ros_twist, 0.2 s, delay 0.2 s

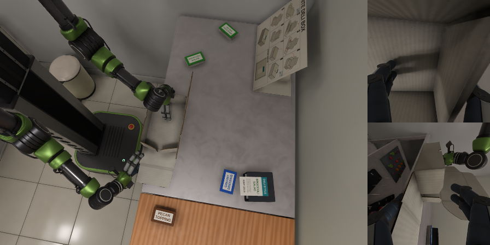R 437 -214 44, 47 88 -9, 0 10 99, 88, tips 0 -54 145, 12 52 147, -12 52 147. L 521 77 23, 13 5 -99, 5 100 6, 126, tips 0 73 145, 12 -72 146, -12 -72 147. Base. Camera 674 -382 1084, -6 33 -94, 99 14 -2

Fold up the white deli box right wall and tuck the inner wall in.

right_twist: {linear: {x: 0.013, y: -0.068, z: 0.126}, angular: {x: 0.20, y: 0.02, z: 0.00}}
right_gripper: {position: 0.088}
right_thumb: {thumb_x: 0.000, thumb_y: 0.000, thumb_z: 0.000}
right_index: {index_x: 0.000, index_y: 0.000, index_z: 0.000}
right_middle: {middle_x: 0.000, middle_y: 0.000, middle_z: 0.000}
left_twist: {linear: {x: 0.000, y: 0.000, z: 0.000}, angular: {x: 0.00, y: 0.00, z: 0.00}}
left_gripper: {position: 0.126}
left_thumb: {thumb_x: 0.000, thumb_y: 0.000, thumb_z: 0.000}
left_index: {index_x: 0.000, index_y: 0.000, index_z: 0.000}
left_middle: {middle_x: 0.000, middle_y: 0.000, middle_z: 0.000}
cmd_vel: {linear: {x: 0.000, y: -0.001}, angular: {z: 0.00}}
